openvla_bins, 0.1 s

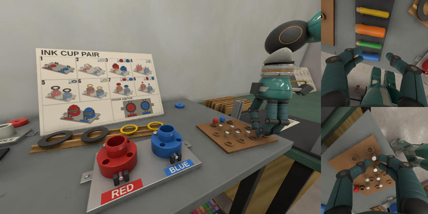R 299 62 322, -1 96 28, -16 27 -95, 17, tips 0 -17 146, 12 16 146, -12 16 146. L -342 64 101, -2 94 33, 76 -20 62, 53, tips 0 36 146, 12 -35 146, -12 -35 146. Base. Head -23 20. Camera 210, 0 -94 -34

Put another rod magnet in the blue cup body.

128 129 129 128 127 128 33 128 128 128 128 128 128 128 128 128 128 128 128 128 128 128 108 128 128 128 128 128 128 128 128 128 128 128 128 128 128
